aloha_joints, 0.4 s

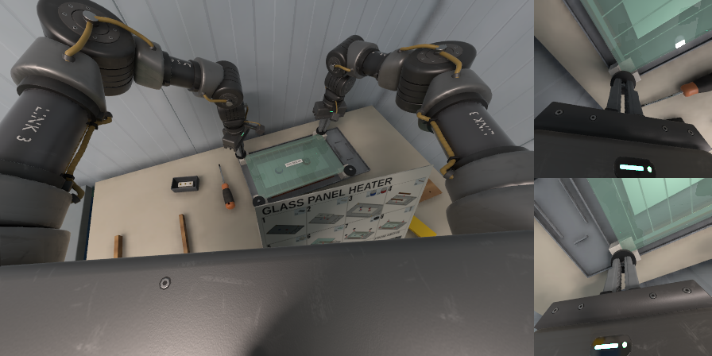R joints 89 18 -111 50 -73 13 120, 658 -275 902, 0 0 -100, -7 100 0, 8. L joints 100 2 -127 83 -55 14 -124, 554 72 903, 0 0 -100, -90 44 0, 8. Torso joints 776. Base. Camera 117 -4 1455, 49 -3 -87, -6 -100 0
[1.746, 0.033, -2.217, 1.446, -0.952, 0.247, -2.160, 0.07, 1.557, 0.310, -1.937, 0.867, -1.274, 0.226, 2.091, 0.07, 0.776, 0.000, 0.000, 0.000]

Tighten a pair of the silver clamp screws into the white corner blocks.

[1.745, 0.031, -2.212, 1.442, -0.958, 0.248, -2.145, 0.21, 1.558, 0.308, -1.944, 0.865, -1.270, 0.232, 2.071, 0.21, 0.776, 0.000, 0.000, 0.000]
